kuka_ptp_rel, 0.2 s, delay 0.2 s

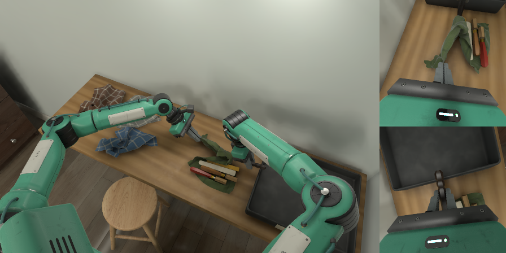R joints 109 20 -122 83 -81 89 -30, 654 -188 67, -3 -42 -91, -100 6 0, 18. L joints 73 33 -75 84 102 -59 -49, 684 44 43, 8 -68 -73, -100 -2 -9, 2. Torso joints 576. Base. Camera 133 -191 927, 53 26 -80, 44 -90 0

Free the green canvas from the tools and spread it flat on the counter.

R: GRIP(0.2)
L: PTP_REL {A1 0.00, A2 0.04, A3 0.04, A4 -0.05, A5 0.05, A6 -0.06, A7 -0.09}
L: GRIP(0.0)
